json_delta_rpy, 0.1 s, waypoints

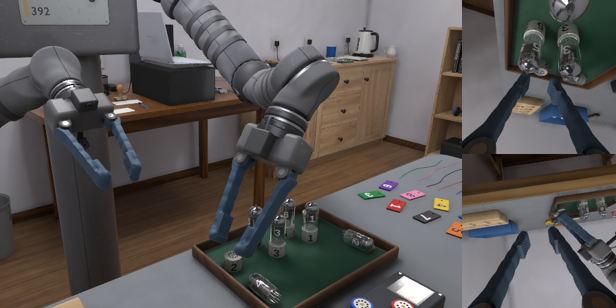R 505 17 116, 83 25 -50, -28 96 0, 34. L 653 140 52, 19 -54 -82, 94 34 -1, 33. Camera 1081 -72 346, -85 41 -34, 43 90 1

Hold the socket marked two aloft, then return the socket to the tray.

{"right": {"position": {"x": 0.6, "y": 0.7, "z": -0.6}, "rotation": {"roll": -0.1, "pitch": 0.0, "yaw": 0.0}}, "left": {"position": {"x": -0.2, "y": 0.2, "z": -0.7}, "rotation": {"roll": -0.3, "pitch": 0.4, "yaw": 0.3}}}
